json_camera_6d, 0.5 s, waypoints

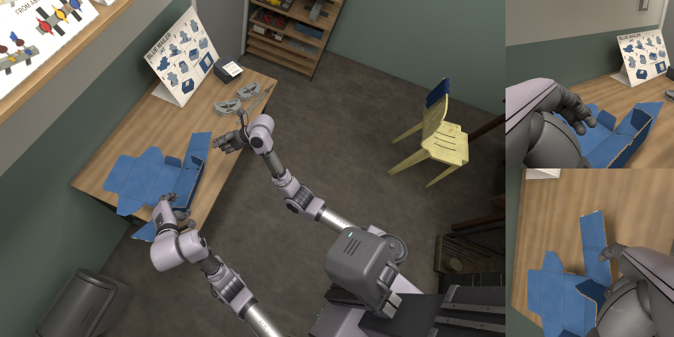R -158 -84 992, -89 46 -7, -14 -12 98, 96, tips 15 -38 107, 29 132 105, 5 40 64, -11 38 59, -25 27 67. L -240 123 855, 24 -8 97, 73 67 -13, 50, tips 15 -15 124, 23 -79 125, 5 -80 125, -14 -80 122, -35 -80 110. Base. Camera 1940, 10 -42 -90
{"right": {"position": [-0.158, -0.084, 0.992], "rotation": [-0.441, -0.881, -0.174, -0.138, -0.125, 0.982], "gripper": 0.096, "thumb": [0.015, -0.038, 0.107], "index": [0.029, 0.132, 0.105], "middle": [0.005, 0.040, 0.064], "ring": [-0.011, 0.038, 0.059], "little": [-0.025, 0.027, 0.067]}, "left": {"position": [-0.240, 0.123, 0.855], "rotation": [0.637, -0.740, -0.217, 0.733, 0.668, -0.125], "gripper": 0.050, "thumb": [0.015, -0.015, 0.124], "index": [0.023, -0.079, 0.125], "middle": [0.005, -0.080, 0.125], "ring": [-0.014, -0.080, 0.122], "little": [-0.035, -0.080, 0.110]}, "base": [0.000, 0.000, 0.000]}

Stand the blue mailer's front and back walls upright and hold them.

{"right": {"position": [-0.157, -0.087, 0.992], "rotation": [-0.441, -0.880, -0.175, -0.137, -0.126, 0.982], "gripper": 0.096, "thumb": [0.015, -0.037, 0.107], "index": [0.029, 0.132, 0.105], "middle": [0.005, 0.040, 0.064], "ring": [-0.011, 0.037, 0.059], "little": [-0.026, 0.030, 0.061]}, "left": {"position": [-0.239, 0.121, 0.856], "rotation": [0.637, -0.739, -0.218, 0.733, 0.669, -0.125], "gripper": 0.050, "thumb": [0.015, -0.015, 0.125], "index": [0.023, -0.079, 0.125], "middle": [0.005, -0.079, 0.125], "ring": [-0.014, -0.079, 0.122], "little": [-0.035, -0.081, 0.109]}, "base": [0.029, -0.092, 0.134]}
